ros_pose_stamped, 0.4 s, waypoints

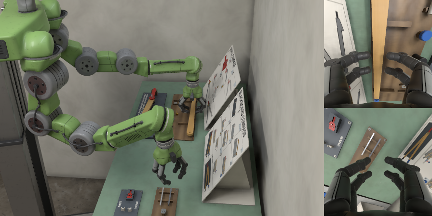R 466 -366 123, 12 7 -99, 94 31 14, 29, tips 18 -23 147, 18 22 147, -18 22 147, -18 -23 147. L 672 202 24, 0 0 -100, -96 28 0, 30, tips 19 23 130, 18 -23 130, -18 -23 130, -18 23 130. Base. Camera 292 -1435 1035, 12 85 -51, 99 -16 -4
right_pose: {position: {x: 0.4664, y: -0.3657, z: 0.1229}, orientation: {x: 0.582, y: 0.810, z: 0.064, w: 0.030}}
right_gripper: {position: 0.0290}
right_thumb: {thumb_x: 0.0184, thumb_y: -0.0225, thumb_z: 0.1467}
right_index: {index_x: 0.0184, index_y: 0.0225, index_z: 0.1466}
right_middle: {middle_x: -0.0184, middle_y: 0.0225, middle_z: 0.1466}
right_ring: {ring_x: -0.0184, ring_y: -0.0226, ring_z: 0.1466}
left_pose: {position: {x: 0.6723, y: 0.2019, z: 0.0238}, orientation: {x: -0.600, y: 0.800, z: 0.003, w: 0.000}}
left_gripper: {position: 0.0296}
left_thumb: {thumb_x: 0.0185, thumb_y: 0.0229, thumb_z: 0.1299}
left_index: {index_x: 0.0184, index_y: -0.0227, index_z: 0.1304}
left_middle: {middle_x: -0.0184, middle_y: -0.0227, middle_z: 0.1301}
left_ring: {ring_x: -0.0184, ring_y: 0.0227, ring_z: 0.1304}
base: {forward: 0.0000, left: 0.0000, turn_left: 0.000}

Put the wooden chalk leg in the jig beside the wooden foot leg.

right_pose: {position: {x: 0.4663, y: -0.3654, z: 0.1230}, orientation: {x: 0.582, y: 0.810, z: 0.064, w: 0.030}}
right_gripper: {position: 0.0288}
right_thumb: {thumb_x: 0.0184, thumb_y: -0.0222, thumb_z: 0.1461}
right_index: {index_x: 0.0184, index_y: 0.0230, index_z: 0.1469}
right_middle: {middle_x: -0.0184, middle_y: 0.0230, middle_z: 0.1469}
right_ring: {ring_x: -0.0184, ring_y: -0.0231, ring_z: 0.1469}
left_pose: {position: {x: 0.6729, y: 0.2023, z: 0.0028}, orientation: {x: -0.600, y: 0.800, z: 0.003, w: 0.000}}
left_gripper: {position: 0.0291}
left_index: {index_x: 0.0184, index_y: -0.0222, index_z: 0.1303}
left_middle: {middle_x: -0.0184, middle_y: -0.0225, middle_z: 0.1301}
left_ring: {ring_x: -0.0184, ring_y: 0.0236, ring_z: 0.1303}
base: {forward: 0.0000, left: 0.0001, turn_left: 0.000}
